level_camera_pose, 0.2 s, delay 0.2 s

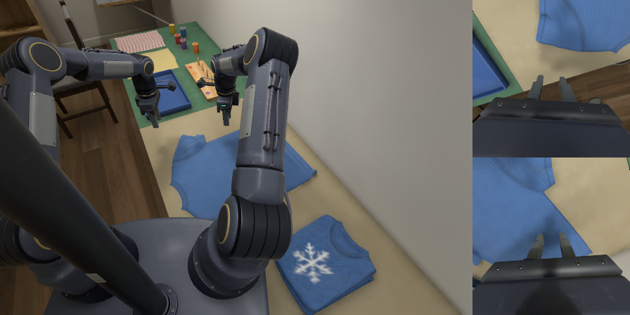R -45 652 762, -1 100 1, 14 -1 99, 32. L -309 651 754, 0 100 -1, 1 -1 -100, 32. Base. Camera 1559, -1 75 66, 100 2 0
R489663441499600501514499599032 L423663438500600499501499400032 B500500500

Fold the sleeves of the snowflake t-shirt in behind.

R492664443499600503534497594032 L424664439500600500500500400032
